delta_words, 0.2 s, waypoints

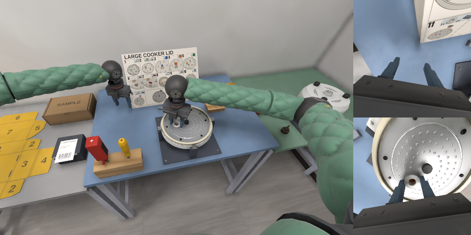R 1 576 481, 0 100 0, 93 0 -37, 39. L -287 606 637, 1 100 0, 98 -1 -21, 64. Base. Head -10 48. Camera 683, 0 75 67, 100 0 0

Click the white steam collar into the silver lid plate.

R down 9 near 1 tipaway 0 close 38 L right 0
